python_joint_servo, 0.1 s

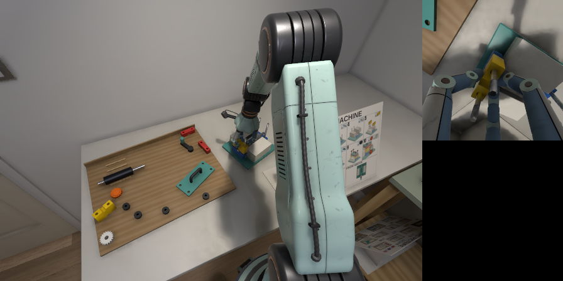R joints 37 34 100 13 42 43, 394 -294 83, 2 7 -100, 0 -100 -7, 13, tips 0 -24 147, 7 6 144, -7 6 144. Torso joints 273. Base. Head -39 48. Camera 34 160 721, 52 -42 -74, -63 -78 0
arm.servo_j([0.651, 0.598, 1.750, 0.229, 0.727, 0.750])
arm.gripper.move(0.013)
arm.move_thumb(0.000, -0.024, 0.147)
arm.move_index(0.007, 0.006, 0.144)
arm.move_middle(-0.007, 0.006, 0.144)
torso.move(0.273)
base.move(0.000, 0.000, 0.000)
head.move(-0.680, 0.838)

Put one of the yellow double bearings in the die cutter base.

arm.servo_j([0.650, 0.605, 1.752, 0.232, 0.716, 0.747])
arm.gripper.move(0.000)
arm.move_thumb(0.000, -0.023, 0.146)
arm.move_index(0.008, 0.005, 0.144)
arm.move_middle(-0.008, 0.005, 0.143)
head.move(-0.678, 0.838)
